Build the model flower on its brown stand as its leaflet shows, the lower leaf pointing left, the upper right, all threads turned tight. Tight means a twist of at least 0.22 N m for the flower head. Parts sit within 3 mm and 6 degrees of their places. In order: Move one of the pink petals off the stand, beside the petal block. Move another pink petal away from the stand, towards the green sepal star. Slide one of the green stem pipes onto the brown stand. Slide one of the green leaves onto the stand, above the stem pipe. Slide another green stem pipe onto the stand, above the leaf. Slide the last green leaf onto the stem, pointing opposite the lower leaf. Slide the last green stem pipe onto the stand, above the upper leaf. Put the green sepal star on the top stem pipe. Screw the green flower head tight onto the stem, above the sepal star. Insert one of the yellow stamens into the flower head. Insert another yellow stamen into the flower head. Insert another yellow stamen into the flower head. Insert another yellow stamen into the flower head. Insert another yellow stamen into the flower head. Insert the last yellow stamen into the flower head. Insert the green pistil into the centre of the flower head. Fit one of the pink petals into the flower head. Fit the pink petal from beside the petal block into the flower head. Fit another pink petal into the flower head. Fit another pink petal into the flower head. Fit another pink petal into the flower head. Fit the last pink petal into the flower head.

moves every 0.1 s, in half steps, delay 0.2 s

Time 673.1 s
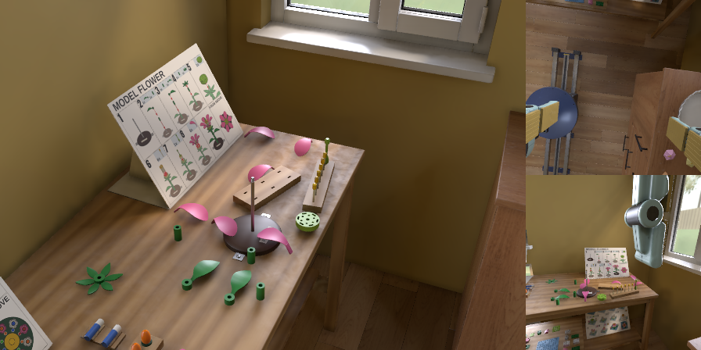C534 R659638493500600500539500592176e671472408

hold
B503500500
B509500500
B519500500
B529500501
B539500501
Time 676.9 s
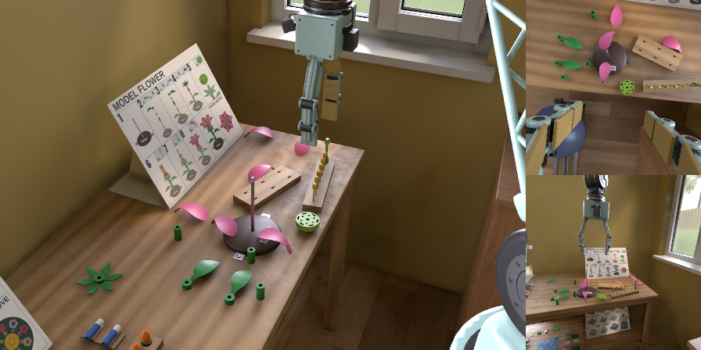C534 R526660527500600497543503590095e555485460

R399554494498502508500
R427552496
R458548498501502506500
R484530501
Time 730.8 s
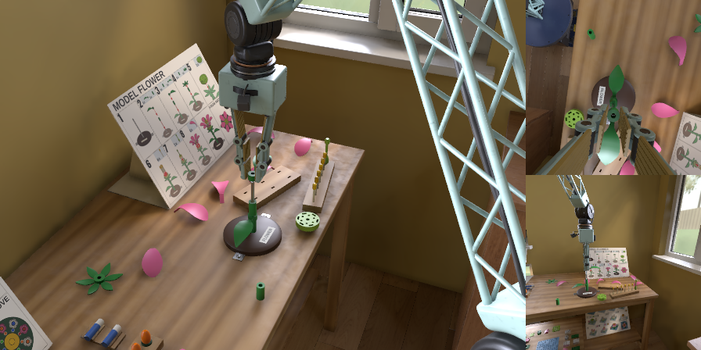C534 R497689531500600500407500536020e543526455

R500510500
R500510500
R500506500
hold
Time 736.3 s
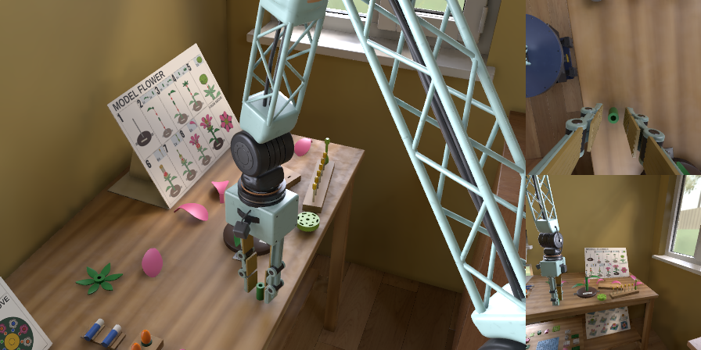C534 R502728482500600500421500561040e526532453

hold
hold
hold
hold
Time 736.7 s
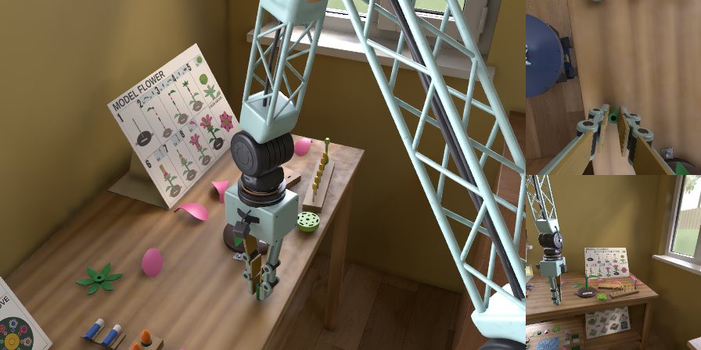C534 R502728482500600500421500561016e526532453

R500498500500500500492
hold
R500500500
hold
hold
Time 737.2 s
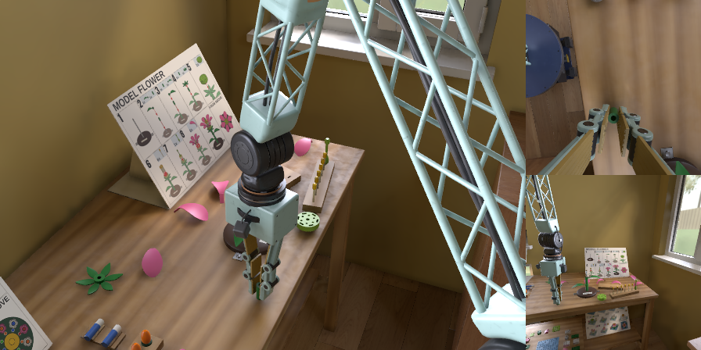C534 R502728482500600500421500561016e527532453

hold
R500472500
R500440502
R500402508500502500500
R498386520500506500500
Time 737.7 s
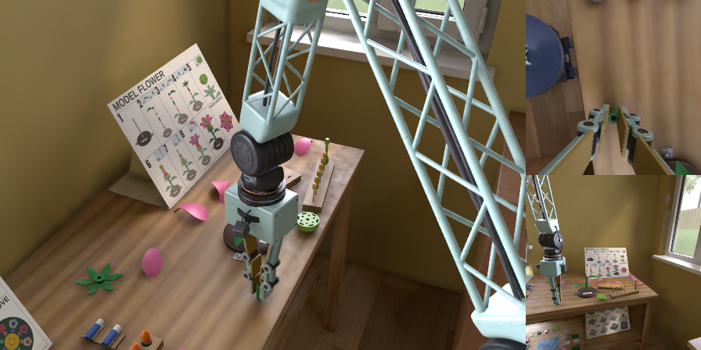C534 R502725482500600500421500561016e530528449

R496378540498514500500
R493386564498520498500
R493404588496526497500
R492418604498532498500
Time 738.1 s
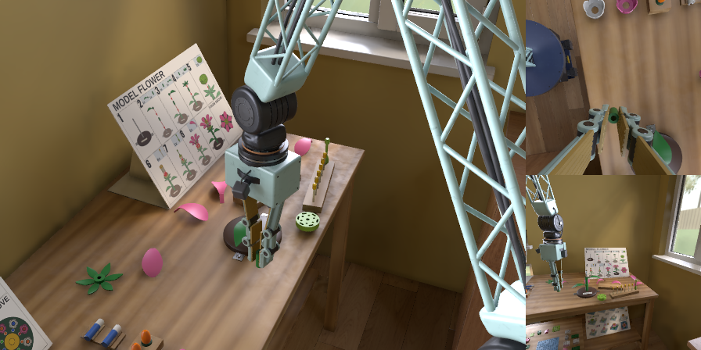C534 R501702487499600501425498566016e543517437

R490438620500538498500
R487448626502540498500
R487458628502538498500
R491464618502536498500
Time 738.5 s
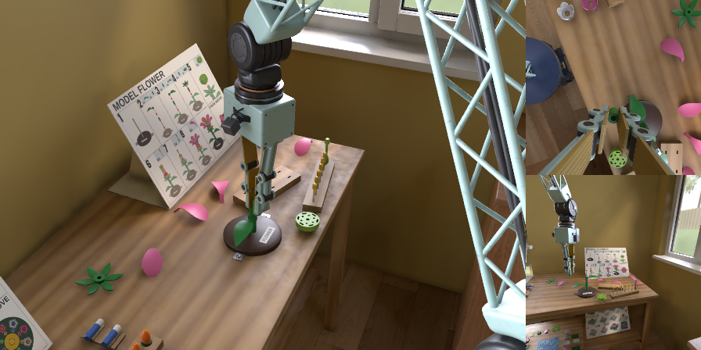C534 R499685509500600499443501582016e547518442

R493498588504526501500
R496528552506516501500
R498532522
hold
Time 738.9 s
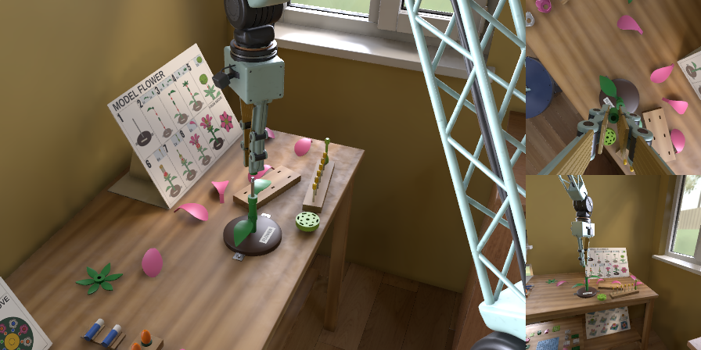C534 R497681530500600498462502592016e545524453

R502500500502500500500
hold
hold
R500502500
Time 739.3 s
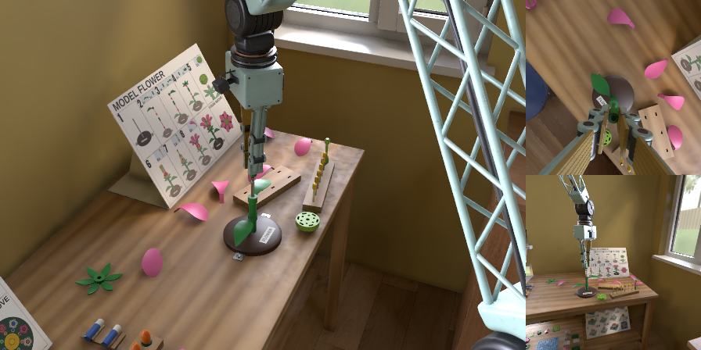C534 R497684531500600500463500593016e545525453

R500506500
R498510500
R498512500
R500512500
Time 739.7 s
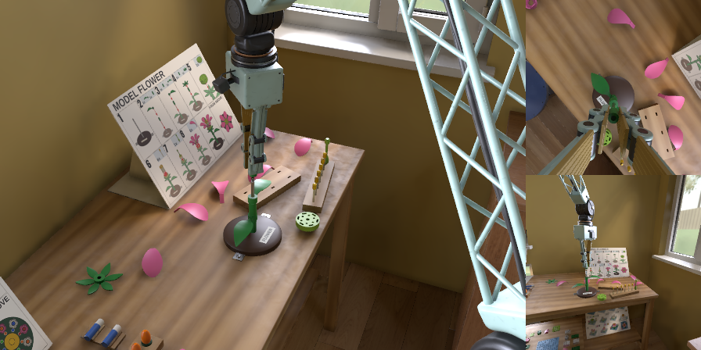C534 R497684531500600500463500593016e544525454

R500510500
R500510500
R500508500
R500510500
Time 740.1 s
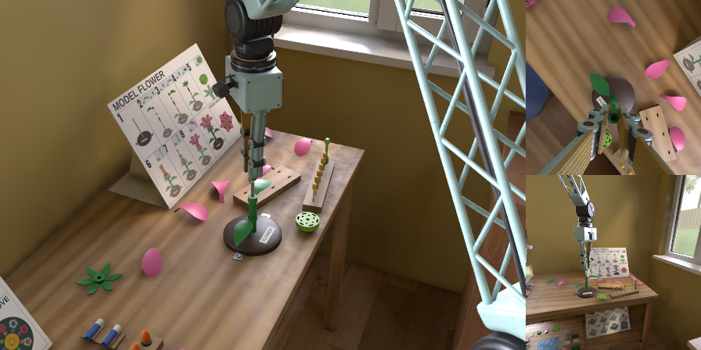C534 R497687531500600500463500593016e544526455

R500510500
R500510500
hold
hold
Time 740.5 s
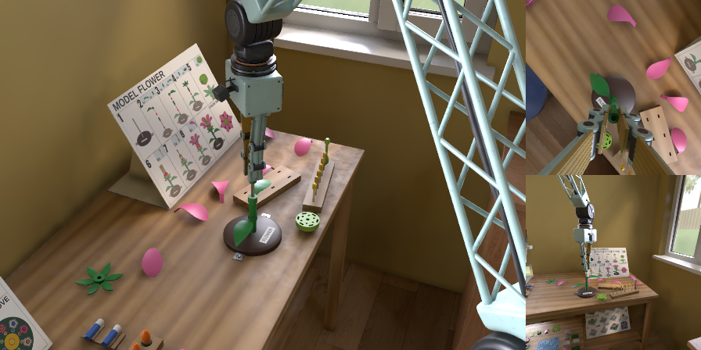C534 R497689531500600500463500593016e543527456

hold
R500518500
R500534500
R500544500
